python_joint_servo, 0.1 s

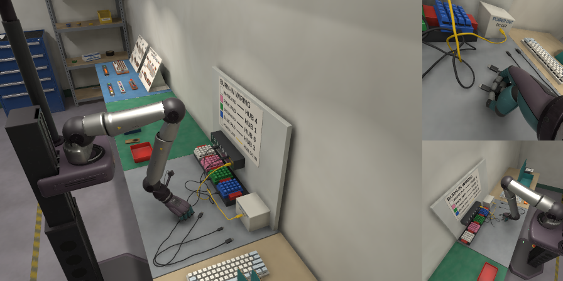R joints 13 81 -2 118 11 -58 31, 404 -107 796, 18 16 -97, 66 -75 0, 0, tips 18 35 107, 19 55 109, 6 44 74, -10 40 66, -22 39 60. Torso joints 856. Base. Camera 150 -1076 1838, 31 78 -54, 92 -38 -2
arm.servo_j([0.233, 1.422, -0.038, 2.063, 0.186, -1.011, 0.547])
arm.gripper.move(0.000)
arm.move_thumb(0.018, 0.035, 0.107)
arm.move_index(0.019, 0.055, 0.109)
arm.move_middle(0.006, 0.044, 0.074)
arm.move_ring(-0.010, 0.040, 0.066)
arm.move_little(-0.022, 0.039, 0.060)
torso.move(0.856)
base.move(0.000, 0.000, 0.000)

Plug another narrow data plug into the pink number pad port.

arm.servo_j([0.234, 1.426, -0.038, 2.060, 0.185, -1.010, 0.548])
arm.move_thumb(0.018, 0.040, 0.104)
arm.move_index(0.020, 0.048, 0.105)
arm.move_middle(0.006, 0.044, 0.073)
arm.move_ring(-0.010, 0.040, 0.065)
arm.move_little(-0.021, 0.039, 0.059)
